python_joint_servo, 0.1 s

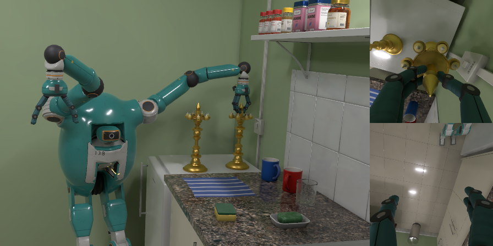R joints 133 5 96 70 73 114 39, 510 -321 367, 0 0 -100, 0 100 0, 126, tips 0 -75 146, 12 74 147, -12 74 147. L joints 57 131 -62 54 -57 101 41, 163 750 324, 0 0 -100, -2 100 0, 17, tips 0 18 145, 12 -16 146, -12 -16 146. Torso joints 463. Base. Camera 2082 -619 633, -87 46 -17, 46 89 4
right.servo_j([2.321, 0.082, 1.678, 1.218, 1.274, 1.990, 0.676])
right.gripper.move(0.126)
right.move_thumb(0.000, -0.075, 0.146)
right.move_index(0.012, 0.074, 0.147)
right.move_middle(-0.012, 0.074, 0.147)
left.servo_j([1.001, 2.284, -1.077, 0.949, -1.003, 1.768, 0.711])
left.gripper.move(0.017)
left.move_thumb(0.000, 0.018, 0.145)
left.move_index(0.012, -0.016, 0.146)
left.move_middle(-0.012, -0.016, 0.146)
torso.move(0.463)
base.move(0.000, 0.000, 0.000)

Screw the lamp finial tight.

right.servo_j([2.321, 0.082, 1.677, 1.219, 1.274, 1.990, 0.675])
left.servo_j([1.041, 2.279, -1.082, 0.953, -1.032, 1.782, 0.315])
left.gripper.move(0.002)
left.move_thumb(0.000, -0.005, 0.134)
left.move_index(0.012, 0.002, 0.139)
left.move_middle(-0.012, 0.000, 0.139)
